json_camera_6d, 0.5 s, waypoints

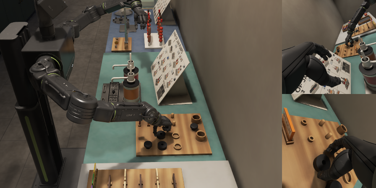R 96 176 1319, 1 81 59, 82 -34 46, 53, tips 12 6 105, 20 72 106, 5 72 106, -8 34 55, -18 33 50. L -9 -379 1592, 1 98 22, -51 -19 84, 54, tips 13 -6 105, 20 -73 105, 6 -73 105, -8 -34 55, -18 -33 50. Base. Camera 957, -1 -81 -58
{"right": {"position": [0.096, 0.176, 1.319], "rotation": [-0.570, -0.478, 0.668, 0.822, -0.343, 0.455], "gripper": 0.053, "thumb": [0.012, 0.006, 0.105], "index": [0.020, 0.072, 0.106], "middle": [0.005, 0.072, 0.106], "ring": [-0.008, 0.034, 0.055], "little": [-0.018, 0.033, 0.050]}, "left": {"position": [-0.009, -0.379, 1.592], "rotation": [-0.859, 0.121, -0.497, -0.511, -0.186, 0.839], "gripper": 0.054, "thumb": [0.013, -0.006, 0.105], "index": [0.020, -0.073, 0.105], "middle": [0.006, -0.073, 0.105], "ring": [-0.008, -0.034, 0.055], "little": [-0.018, -0.033, 0.050]}, "base": [0.000, 0.000, 0.000]}

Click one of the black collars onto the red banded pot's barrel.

{"right": {"position": [0.096, 0.188, 1.328], "rotation": [-0.569, -0.477, 0.669, 0.822, -0.343, 0.454], "gripper": 0.037, "thumb": [0.012, 0.014, 0.105], "index": [0.020, 0.063, 0.106], "middle": [0.006, 0.062, 0.106], "ring": [-0.008, 0.034, 0.055], "little": [-0.017, 0.033, 0.050]}, "left": {"position": [-0.008, -0.379, 1.592], "rotation": [-0.859, 0.120, -0.497, -0.511, -0.185, 0.839], "gripper": 0.054, "thumb": [0.013, -0.006, 0.105], "index": [0.020, -0.073, 0.105], "middle": [0.006, -0.073, 0.105], "ring": [-0.008, -0.034, 0.055], "little": [-0.018, -0.033, 0.049]}, "base": [0.000, 0.000, 0.000]}
